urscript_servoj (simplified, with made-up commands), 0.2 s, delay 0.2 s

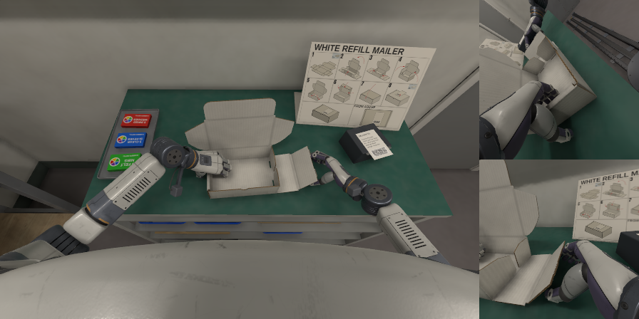R joints -16 37 -8 95 110 -25 -36, 453 -241 828, 23 71 -66, 96 -4 29, 74, tips 15 2 124, 21 91 125, 4 91 125, -12 92 121, -27 89 109. L joints 15 31 -39 104 54 -63 -52, 438 95 820, 18 4 -98, -9 100 2, 71, tips 15 -4 124, 21 -89 126, 4 -90 125, -13 -91 122, -28 -93 108. Torso joints 791. Base. Head 0 60. Camera 114 1 1486, 50 0 -86, 0 -100 0
right: servoj([-0.2766, 0.6542, -0.1478, 1.6582, 1.9200, -0.4308, -0.6351])
right: rq_move(59)
right: set_thumb([0.015, 0.002, 0.124])
right: set_index([0.021, 0.091, 0.125])
right: set_middle([0.004, 0.091, 0.125])
right: set_ring([-0.012, 0.092, 0.121])
right: set_little([-0.027, 0.089, 0.109])
left: servoj([0.2545, 0.5472, -0.6814, 1.8093, 0.9393, -1.1035, -0.9144])
left: rq_move(67)
left: set_thumb([0.015, -0.004, 0.124])
left: set_index([0.021, -0.089, 0.126])
left: set_middle([0.004, -0.090, 0.125])
left: set_ring([-0.013, -0.091, 0.122])
left: set_little([-0.028, -0.093, 0.108])
set_torso([0.791])
set_base([0.000, 0.000, 0.0000])
set_head([0.0013, 1.0461])

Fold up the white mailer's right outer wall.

right: servoj([-0.3453, 0.2910, 0.1060, 1.6191, 2.0878, -0.6355, -1.1882])
right: rq_move(63)
right: set_thumb([0.015, 0.005, 0.124])
right: set_index([0.021, 0.088, 0.125])
right: set_middle([0.004, 0.089, 0.125])
right: set_ring([-0.012, 0.089, 0.121])
right: set_little([-0.028, 0.090, 0.108])
left: servoj([0.2598, 0.5330, -0.7001, 1.7857, 0.9017, -1.1120, -0.9032])
left: rq_move(55)
left: set_thumb([0.015, -0.003, 0.125])
left: set_index([0.023, -0.099, 0.125])
set_base([0.000, 0.000, -0.0001])
